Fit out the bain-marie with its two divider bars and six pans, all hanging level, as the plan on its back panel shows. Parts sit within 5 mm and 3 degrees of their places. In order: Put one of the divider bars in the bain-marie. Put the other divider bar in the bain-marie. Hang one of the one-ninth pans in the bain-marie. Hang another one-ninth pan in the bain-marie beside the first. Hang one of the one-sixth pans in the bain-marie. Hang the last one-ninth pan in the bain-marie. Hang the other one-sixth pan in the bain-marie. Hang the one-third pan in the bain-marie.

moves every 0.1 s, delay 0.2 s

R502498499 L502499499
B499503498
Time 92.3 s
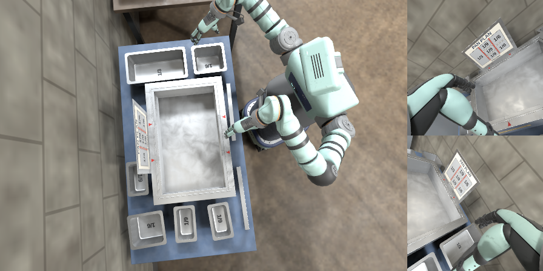C582 R503725381500600500410500456081t513490603i518589604m503590605e540731443 L533725290500600500590500544080t513510603i518411604m503410605e602710250

B495511492
L503498499 B490521484
B485531477
R507495497 B481540471
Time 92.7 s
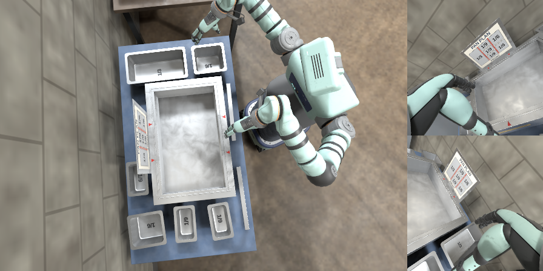C582 R505725381501600500409501458081t513490603i518589604m503590605e542731442 L534726290501600500591499542080t513510603i518411604m503410605e602710248

B478548466
B476554462
B474557458
B474558457
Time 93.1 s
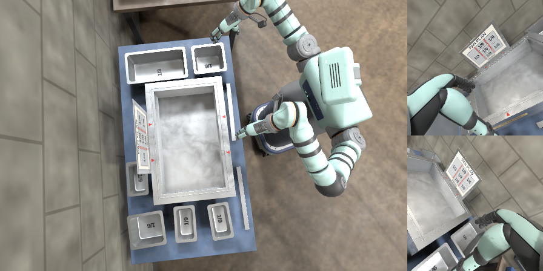C582 R526724380500600500406500466081t513490603i518589604m503590605e564731438 L545725287500600500594500534080t513510603i518411604m503410605e608710240

B474558458
B475556460
B477551463
B480544468
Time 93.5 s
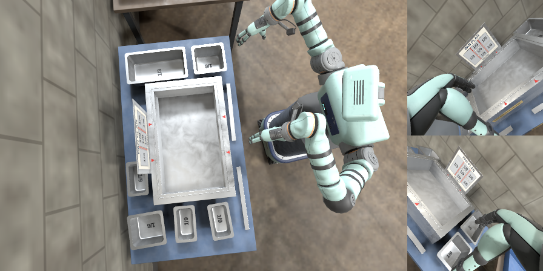C582 R551725377500600500402500479081t513490603i518589604m503590605e597731429 L558725281500600500598500521080t513510603i518411604m503410605e614710227

B483536474
B488526481
B493516488
hold
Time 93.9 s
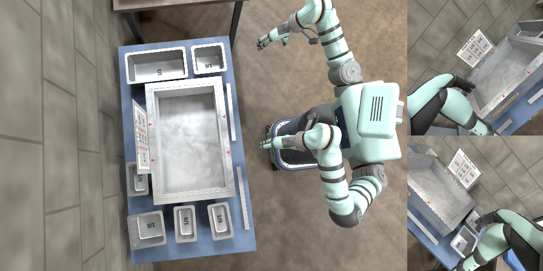C582 R569724371500600500401500488081t513490603i518589604m503590605e621731419 L567725275500600500599500512080t513510603i518411604m503410605e618710217

hold
hold
hold
hold
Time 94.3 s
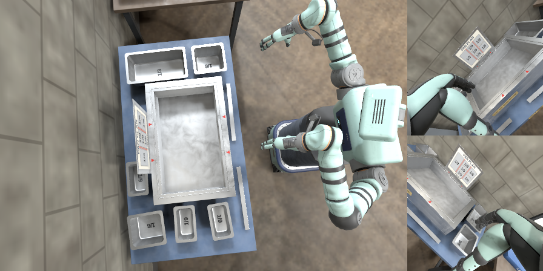C582 R570725371500600500401500489081t513490603i518589604m503590605e626731417 L567726276500600500599500511080t513510603i518411604m503410605e618710215

hold
hold
hold
hold
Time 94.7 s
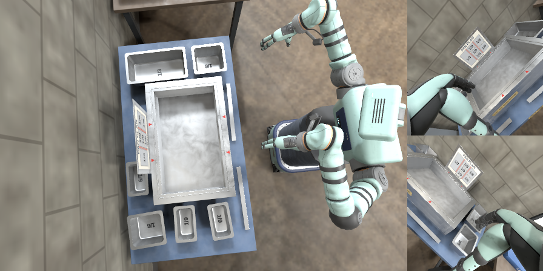C582 R571724371500600500401500489081t513490603i518589604m503590605e626731417 L568725276500600500599500511080t513510603i518411604m503410605e618710214

hold
R497510491500500501500t500503501i500497501m500497500 L500510487500500501500t500497501i500503501m500503500
R492522483500500502500t500509501i500491501m500491500 L499522475500500502500t500492501i500509501m500509500
R488531476500500502500t500512501i500489501m500488500 L496531466500500502500t500488501i500511501m500512500
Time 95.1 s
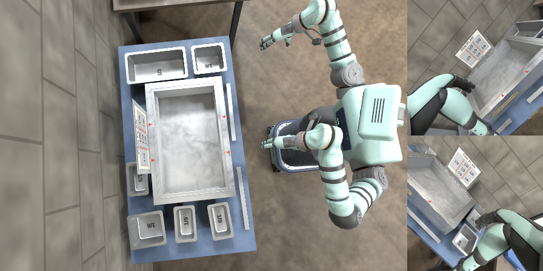C582 R570725371500600500401500489081t513490603i518589604m503589605e626731417 L568726276500600500599500511080t513510603i518411604m503411605e618710215

R486536474500500503500t500512500i500488500m500488500 L495535463500500502500t500488500i500512500m500512500
R485538474500501503500t500511500i500490500m500488500 L496536462500499502500t500489500i500511500m500512500
R486538474499501503500t500511500i500489500m500488500 L496536462499499502500t500489500i500511500m500512500
R487539474499500503500t500512500i500489500m500488500 L496536462499500503500t500488500i500511500m500512500
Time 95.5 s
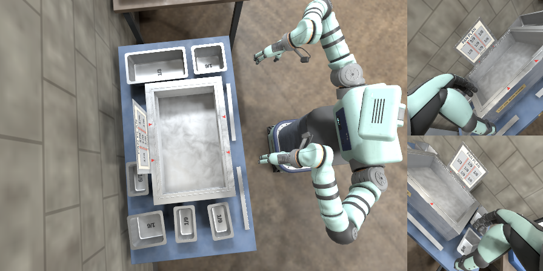C582 R564740361496600500401496490060t513503605i518575606m503576605e623736417 L565741261497600500599503511060t513497605i518425606m504424605e619720201

R486539474500500503500t500504500i500499500m500499500 L496536462500500503500t500495500i500501500m500501500
R485538473500500503500t501513498i500493499m500497499 L496536462500500502500t501486498i500507499m500503499
R485538474499500503500t500502500i500497500m500497500 L496537462499499502500t500498500i500503500m500503500
R486539475499500503500t500504499i500495499 L496537463499499502500t500496499i500505499
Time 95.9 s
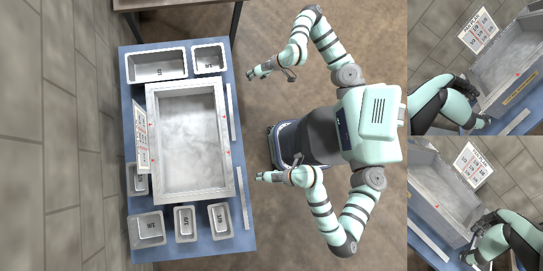C582 R557758350492600500401492491040t513514605i518566606m503566605e616742415 L563757244492600499599508511039t513486605i518434606m504434605e625732186

R487540477500501503500t501513497i500489498m500493499e478530485 L495537464500500503500t501487497i500511498m500507499
R487541479500501503500t500499500i500501500m500499500e480532485 L495539466500500503500t500502500i500499500m500501500e520524483
R488543481499500503500i500503501 L496541470500499503500i500496501
R489545484 L495544474
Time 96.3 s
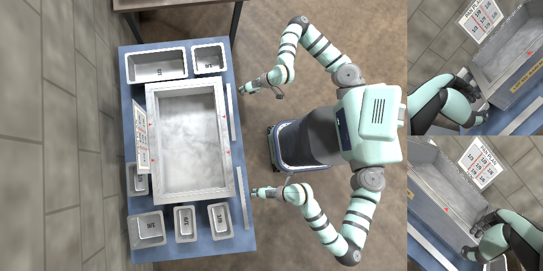C582 R550776339488599499401488491021t513524603i518556604m504560605e606753409 L560774228488599499599512512021t514475603i518444604m504440605e635743175

R490546489500500501500 L494546479499500501500
R492548494 L494549487
R494548497 L495550494
R494548499 L495551498
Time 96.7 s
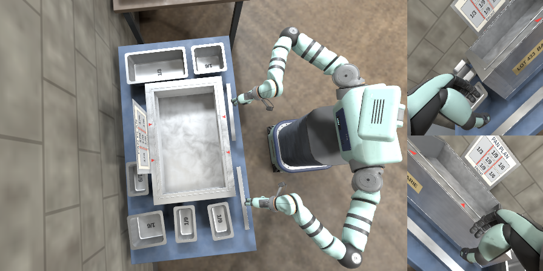C582 R544797332487599499401487491031t513518604i518561606m503562605e601766405 L557795217486599498598514512032t513483604i518438605m504438605e642752170

R493546500 L494550499
R493540500 L494544500
R494530500 L495534500
R497516500 L498518500
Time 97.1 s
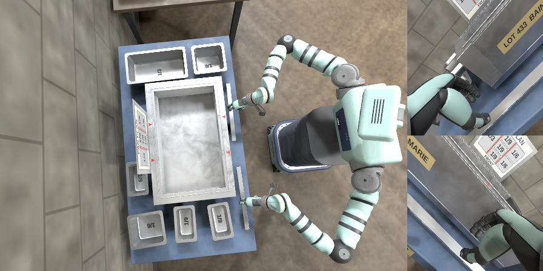C582 R541819332487599499401487491032t513517604i518561606m503562605e602779403 L554818216487599498598514512032t513483604i518438606m504438605e639763170

hold
R501498500
hold
hold
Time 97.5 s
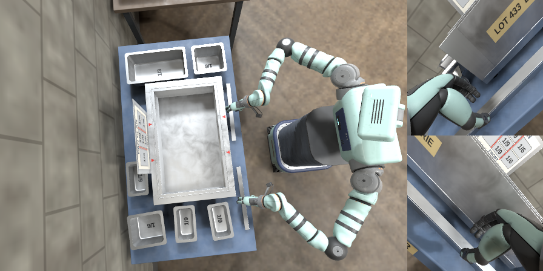C582 R539825332486599499401486491032t513517604i518561606m503562605e603784401 L553825216486599498598514512032t513483604i518438606m504438605e638769172

hold
R501497500 L501497501
hold
L501497500
hold
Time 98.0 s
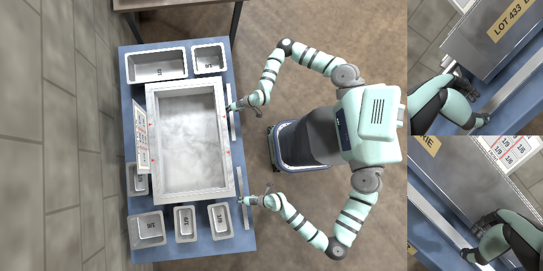C582 R539825332486599499401486491032t513517604i518561606m503562605e603784401 L553825216486599498598514512032t513483604i518438606m504438605e638769172

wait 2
R499505501 L500506501
R498512502 L498513501
R499515502 L498515501
R500514501 L500514500
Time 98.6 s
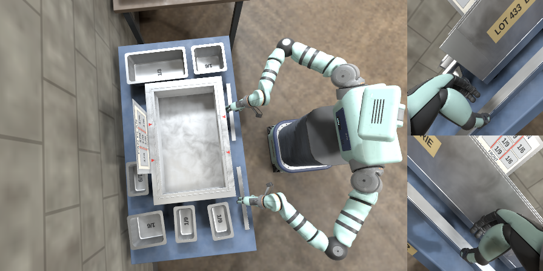C582 R539826332486599499401486491032t513517604i518561606m503562605e603785401 L553826216486599498598514512032t513483604i518438606m504438605e638769172

R501508500 L501508500
R501502500
Rm500501500
Rt500502500i500496500m500497500 Lt500498500i500504500m500503500
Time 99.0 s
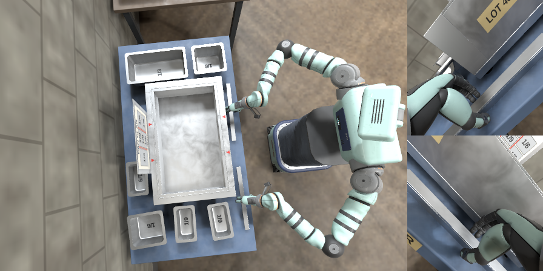C582 R539832332486599499401486491031t513517604i518561606m503561605e604788401 L552832216486599498598514512033t513483604i518438606m504438605e637773173

Rt500505500i500494500m500495500 Lt500495500i500506500m500505500
Ri500494500m500495500 Li500506500m500505500
Ri500494500m500495500 Li500506500m500505500
Rt500503500i500498500m500495500 Lt500497500i500506500m500505500
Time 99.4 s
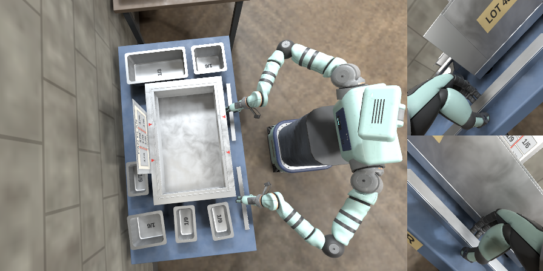C582 R539832332486599499401486491025t513520604i518557606m503558605e604788401 L552832216486599498598514512026t513481604i518442606m504442605e637773173

Rt500503500m500495500 Lt500497501i500506500m500505500
Rt500499500i500498499m500499500 Lt500501500i500501499m500505500
Rt500505499i500493498m500499499 Lt500497500i500504499m500501500
Rt501512497i500490497m500497498 Lt501491498i500508498m500502499
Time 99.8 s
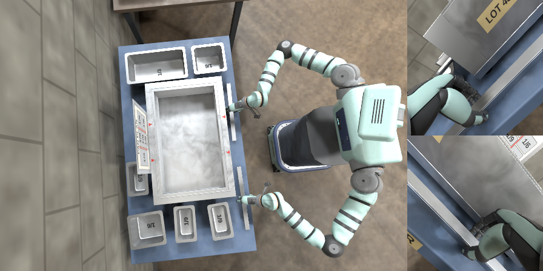C582 R539832332486599499401486491020t513522604i518554606m503554606e604788401 L552832216486599498598514512019t513479605i518447606m504447606e637773173

Rt501517496i499489497m500495498 Lt501485496i499511497m500504498
Rt501516495 Lt501483495i499511496m500505497
Ri499489496m500495498 Lt501482495i499513496m500506498
Ri500488496 Lm500506498
Lt502483495
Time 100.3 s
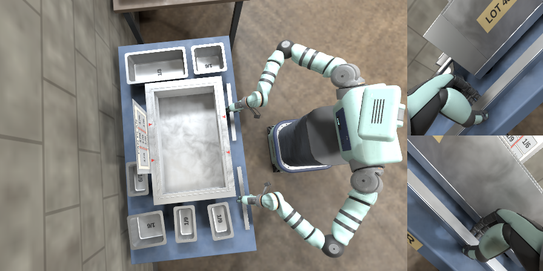C582 R539832332486599499401486491018t513523604i517553605m503554605e604788401 L552832216486599498598514512017t513478604i518448606m503448605e637773173

hold
Lt501487497i500509497m500504499
Lt500496499i500503499m500501499
Lt500501500i500499500m500499500
Lt500501500m500499500
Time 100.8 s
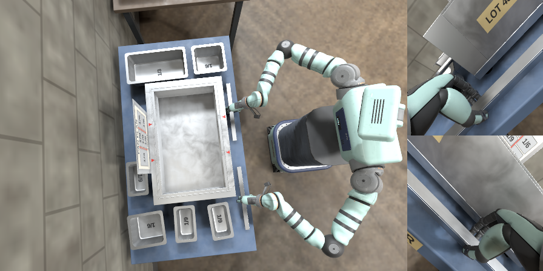C582 R539832332486599499401486491017t513523604i518552605m503553605e604788401 L552832216486599498598514512017t512478604i518449606m503448606e637773173

Lt500502500i500498500m500498500
Lt500503500i500498500m500498500
Lt500506500i499493499m500494500
Lt500509500i500491499m500493500
Lt500509500i500493499
Lt501508500i500497500
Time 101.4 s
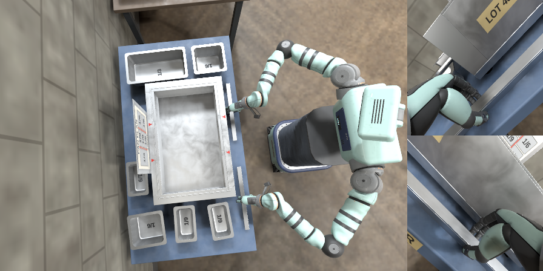C582 R539832332486599499401486491017t513523604i518552605m503553605e604788401 L552832216486599498598514512024t512480604i518444606m503444606e637773173

L501498500
L501492500
L501486500e499490499
L503483501t500497501
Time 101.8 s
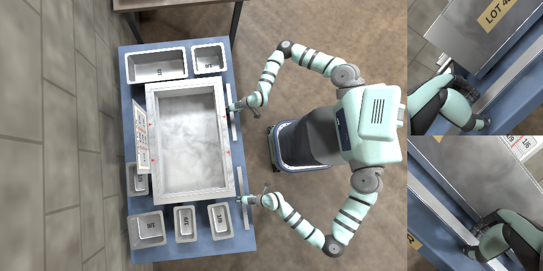C582 R539832332486599499401486491017t513523604i518552605m503553605e604788401 L552832216486599498598514512037t513488604i518438605m503438606e637773173

L504484501500501501500t500494501
L503490500
Lt499496500
L501498500
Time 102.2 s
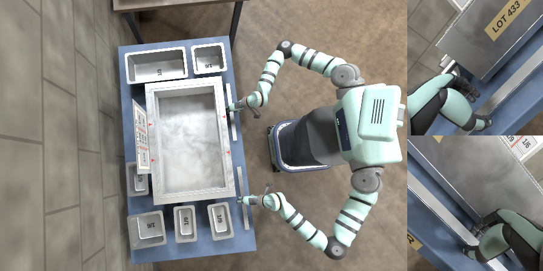C582 R539832332486599499401486491017t513523604i518552605m503553605e604788401 L553826216486599498598514512037t513487605i518438605m503438606e638769172

Rt503516495
L501500500
L500505500500500499500
L499511501
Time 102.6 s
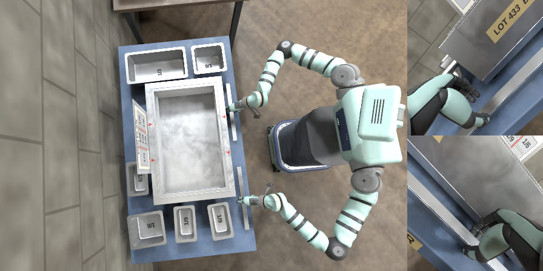C582 R539832332486599499401486491017t513523604i518552605m503553605e604788401 L553826216485599498598515511033t512484605i518438605m503438606e638768171

L499514501
L500513500
L501506500
hold
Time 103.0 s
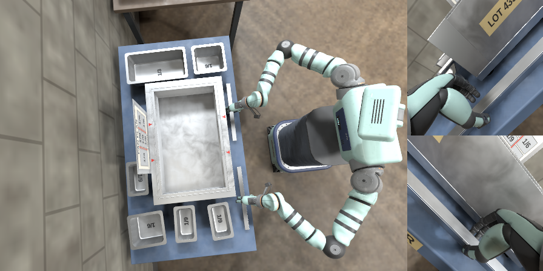C582 R539832332486599499401486491017t513523604i518552605m503553605e604788401 L552831216487599498598514511033t512484605i518438605m503438606e637771172

L501500501t500497500i500503500m500504500
Lt500495500i500506500m500506500
L501500500t501494500m500506500
Lt501494500i500506500m500506500
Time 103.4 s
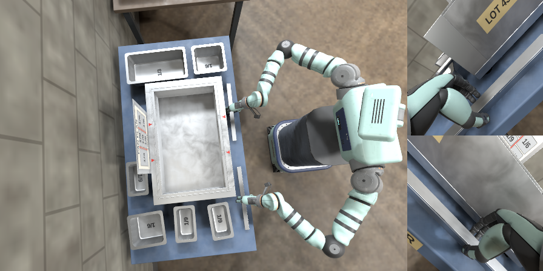C582 R539832332486599499401486491017t513523604i518552605m503553605e604788401 L552832216487599499598514511030t512482605i518439606m503440606e637772172

Lt500495500i500506500m500506500
Lt500495500i500506500m500501500
Lt500497499i500502499m501502499
Lt501490497i500505498m501504498
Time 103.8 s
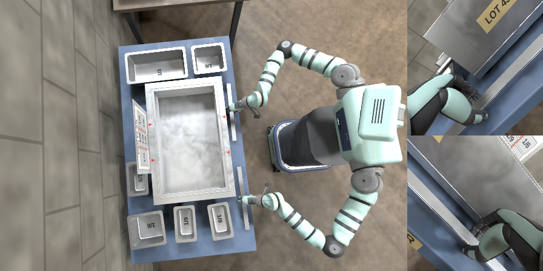C582 R539832332486599499401486491017t513523604i518552605m503553605e604788401 L552832216487599499598513511019t512478605i518446606m503446606e637772172

Lt502484495i500509496m500506497
Lt502483494i500510496m500507497
Li499511497
Li499510497
hold
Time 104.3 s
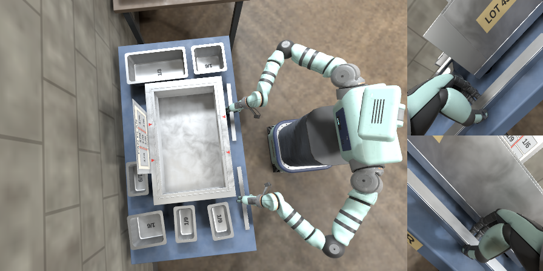C582 R539832332486599499401486491017t513523604i518552605m503553605e604788401 L552832216487599499598513511017t513476604i518447605m503447605e637772172

hold
R503487501 L501487500
R504475501 L502474500
R505463501500501501500e495480503 L503463501
R505455500 L503455501
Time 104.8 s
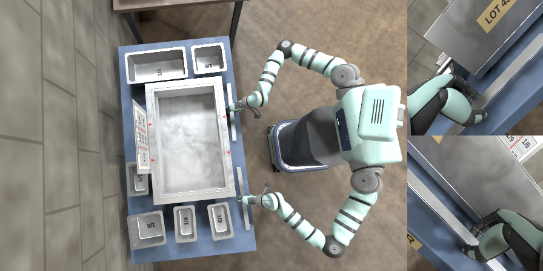C582 R539831332486599499401486491017t514523604i518552605m503553605e604787401 L552831216487599498598514511017t513476604i518447605m503447605e637771172

R503450500 L502450501
R501448501t501516495 L501448501
R501449501 L501449500
R501453500 L501453500
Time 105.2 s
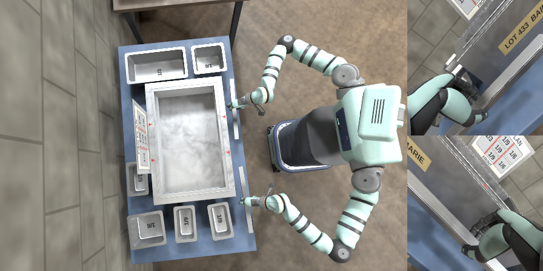C582 R540813332485599499401485492017t514523604i518552605m503553605e602777403 L553813216486599498598514511017t513476604i518447605m503447605e639762171

R501461500 L502461500
R501469500 L501469501
R501482500 L501482501
hold
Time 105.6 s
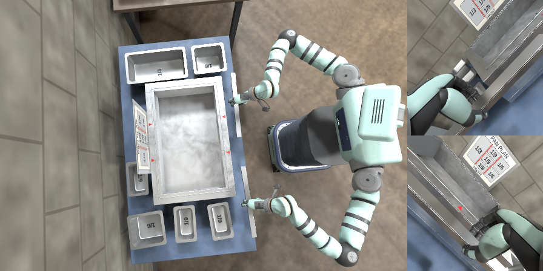C582 R540793332486599499401486492017t513523604i518552605m503553605e600767402 L553793216486599498598514511017t513476604i518447605m503447605e640753171

hold
hold
R502498501
hold
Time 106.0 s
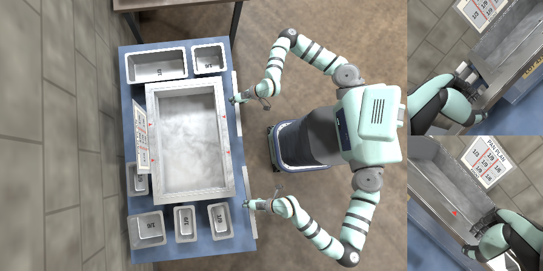C582 R540789332486599499401486492017t513523604i518552605m503553605e599765402 L553789216487599498598514511017t513476604i518447605m503447605e640752171

hold
hold
hold
B503500500
L502498500 B511500500
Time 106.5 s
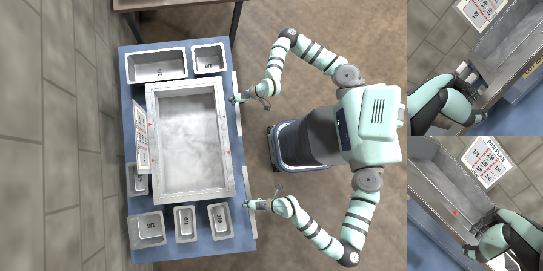C582 R540789332486599499401486492017t513523604i518552605m503553605e599765402 L553789216486599498598514511017t513476604i518447605m503447605e640752171

B523500500
B535500500
Lt500484496 B544500500
B550499500
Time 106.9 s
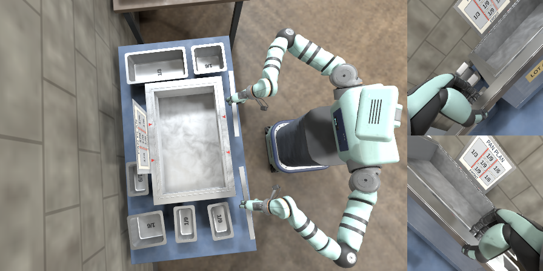C582 R535788332485599499401485492017t513523604i518552605m503553605e594765401 L547788215486599498598514511017t513476604i518447605m503447605e635752170

B554499500
B554500500
B551500500
B545500500
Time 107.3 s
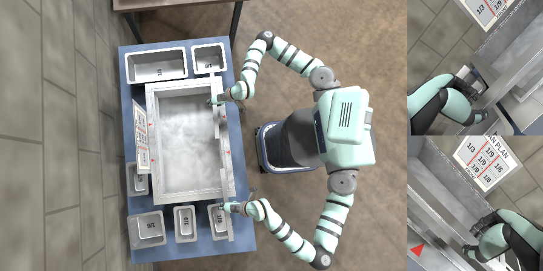C582 R511789329486599499401486492017t513523604i518552605m503553605e573765399 L524789213487599498598514511017t512477605i518447605m503447605e614752168

B538500501
B527500500
B515499500
hold
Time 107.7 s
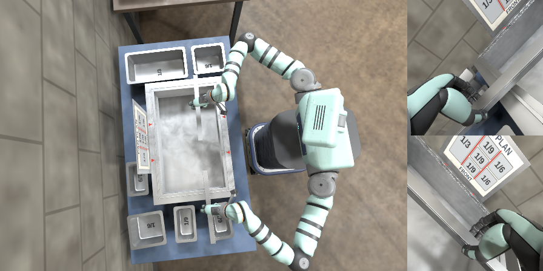C582 R492789327486599499401486492017t513523604i518552605m503553605e553764397 L505790210487599498598513512017t512477605i518447605m503447605e594752166

hold
Lt502483495m500506498
hold
hold
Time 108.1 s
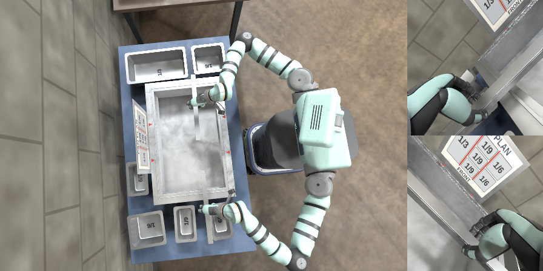C582 R491788327485599499401485492017t513523604i518552605m503553605e549764397 L504788211486599498598514511017t512477605i518447605m503447605e591751166

hold
hold
hold
hold
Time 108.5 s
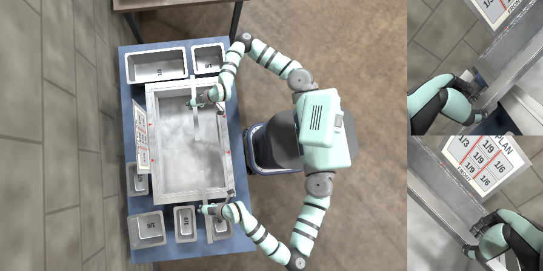C582 R490789327486599499401486492017t513523604i518552605m503553605e549765397 L503790211487599498598513511017t513477605i518447605m503447605e590752166

hold
R499499499500495500500 L498499506500505500500
R498499498500490500500 L497498512500510500500
R498498497500486500500 L495498517500513500500
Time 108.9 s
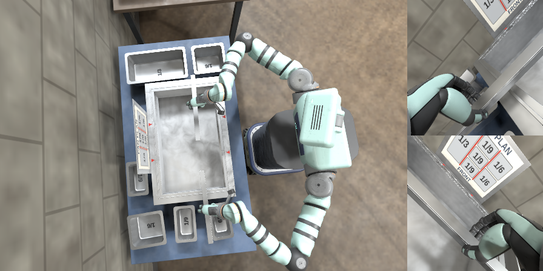C582 R490789327486599499401486491017t513523604i518552605m503553605e549765397 L503789211486599499599514510017t513477605i518447605m503447605e590752166

R497498496500484500500 L494498521500516501500
R497499496500482500500 L494499522500518501500
R497499495499481500500 L493500522500519500500
R496499495499481500500 L493499523500519500500
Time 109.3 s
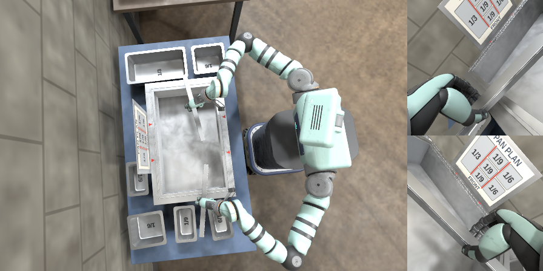C582 R488789325487599496406486470017t513523604i518552605m503553605e550767398 L500789219486599501598514489017t513477605i518447605m503447605e587754167

R496499495500482501500 L493499523500518500500
R496499495500482501500 L493499523500518500500
R496500495500481500500 L493499523501519500500
R496499495500481500500 L493499522501519501500
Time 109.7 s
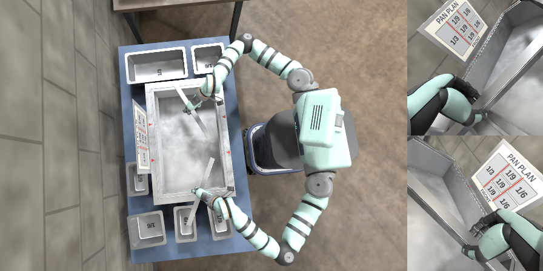C582 R486790323488599492418486444017t513523604i518552605m503553605e551769399 L497790229488599505591513461017t513477605i518447605m503447605e581757170

R496499495500481500500 L493499522500518501500
R497499495500481500500 L493499523500518500500
R497499495500482501500 L493499523500519500500
R496499495500482501500 L493499523500519501500
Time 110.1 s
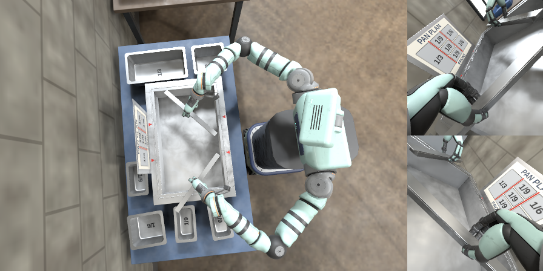C582 R484790320491599489438486423017t513523604i518552605m503553605e549772396 L493791239490599509577514437017t513477605i518447605m503447605e574761175

R496499495500481500500 L493499523500519501500
R496499495500481500500 L493499523500518500500
R496499495500481500500 L493499522500518500500
R497499495500482500500 L493499522500518501500
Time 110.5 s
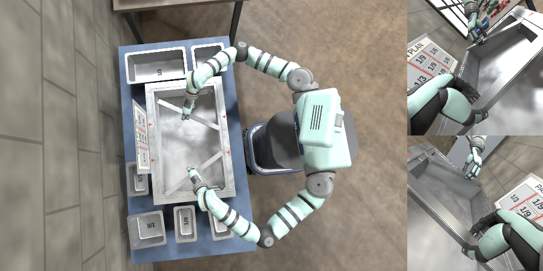C582 R482791318495599487462486409017t513523604i518552605m503553605e545774390 L489791250492599512555514418017t513477605i518447605m503447605e565765184

R497499494500482501500 L493499523500518501500
R497499494500482501500 L493499522500518500500
R497499495501483500500 L494498521500517500500
R497499496501485500500 L496499518500514501500
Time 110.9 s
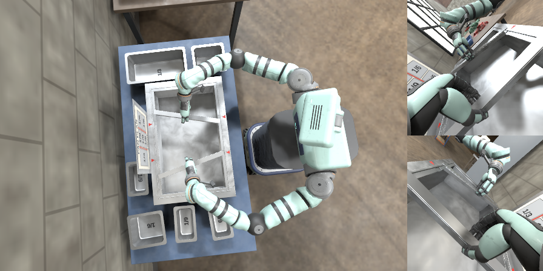C582 R480792315498599485489485402017t513523604i518552605m503553605e541774382 L486792260496599513530514406017t513477605i518447605m503447605e556767196

R499498496500489500500 L497499514500511501500
R501498497500494500500 L499498507500506501500
hold
hold
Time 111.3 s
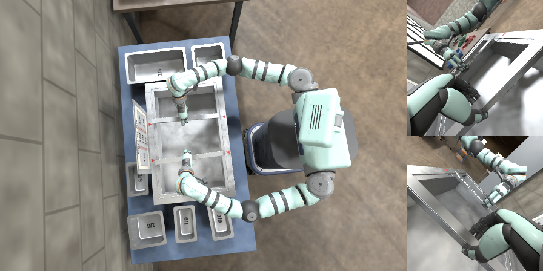C582 R478792314502599486509486401017t513523604i518552605m503553605e537771372 L483792267499599514511514402017t513477605i518447605m503447605e550766209

L502498500500500500500
L502498500
hold
hold
